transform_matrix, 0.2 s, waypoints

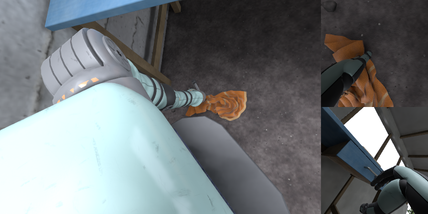R 544 -271 602, 77 38 -52, 56 0 83, 40, tips 12 13 104, 18 66 105, 4 66 105. L 321 304 100, 81 -7 -58, 56 -16 81, 25, tips 47 -87 63, 22 -120 82, 4 -129 86. Base. Head 57 63. Camera 273 52 1019, -25 38 -89, 72 -54 -43
right matrix: -0.310 0.560 0.768 0.544 0.926 -0.004 0.377 -0.271 0.214 0.828 -0.518 0.602; gripper: 0.040; thumb: 0.012 0.013 0.104; index: 0.018 0.066 0.105; middle: 0.004 0.066 0.105
left matrix: 0.154 0.563 0.812 0.321 0.984 -0.162 -0.074 0.304 0.090 0.811 -0.578 0.100; gripper: 0.025; thumb: 0.047 -0.087 0.063; index: 0.022 -0.120 0.082; middle: 0.004 -0.129 0.086
base: 0.000 0.000 0.000
head: 0.999 1.101

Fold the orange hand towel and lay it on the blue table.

right matrix: -0.310 0.560 0.768 0.544 0.926 -0.003 0.376 -0.271 0.213 0.828 -0.518 0.602
left matrix: 0.156 0.569 0.808 0.313 0.985 -0.156 -0.080 0.296 0.081 0.807 -0.584 0.098; thumb: 0.047 -0.088 0.063; index: 0.022 -0.120 0.081
head: 0.997 1.099
